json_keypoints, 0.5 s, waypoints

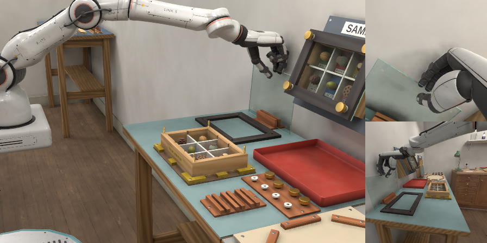R 932 -282 199, 43 0 -90, 90 0 43, 13, tips 22 49 177, 33 84 178, 9 84 178, -14 57 94, -30 56 85. Base. Camera 44 -1599 555, 36 87 -33, 92 -38 1
{"arm": {"points": [879.6, -281.2, 307.5, 916.5, -281.6, 192.1, 946.6, -281.6, 206.5], "thumb": [21.5, 49.1, 176.9], "index": [33.4, 83.6, 178.1], "middle": [8.9, 83.9, 177.8], "ring": [-13.9, 57.3, 94.0], "little": [-30.2, 55.6, 84.6]}, "base": [0.0, 0.0, 0.000]}

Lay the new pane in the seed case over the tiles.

{"arm": {"points": [884.6, -278.3, 303.1, 922.9, -278.1, 188.8, 942.8, -277.9, 197.6], "thumb": [21.6, 56.3, 176.9], "index": [33.4, 77.1, 178.2], "middle": [9.1, 78.1, 178.0], "ring": [-14.1, 57.4, 94.1], "little": [-29.5, 55.5, 84.2]}, "base": [-0.1, -0.1, 0.000]}
